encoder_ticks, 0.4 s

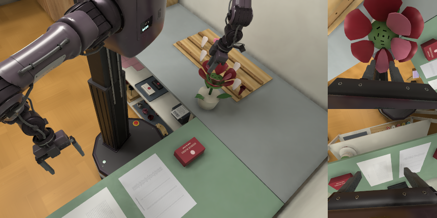R joints -41 102 -82 118 59 -10 104, 71 -451 960, 42 0 -91, 42 89 19, 110. L joints -58 131 23 122 -45 11 0, 319 252 1027, -21 -12 -97, 50 -87 0, 35. Torso joints 917. Base. Camera 510 -612 1822, -25 54 -81, 85 52 8
1587,3208,1110,3393,2724,1934,3236,110,1385,3536,2314,3440,1539,2177,2045,35,917,0,0,2048

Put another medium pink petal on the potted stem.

1588,3209,1111,3394,2722,1934,3237,110,1385,3536,2313,3436,1541,2176,2046,31,917,0,0,2048
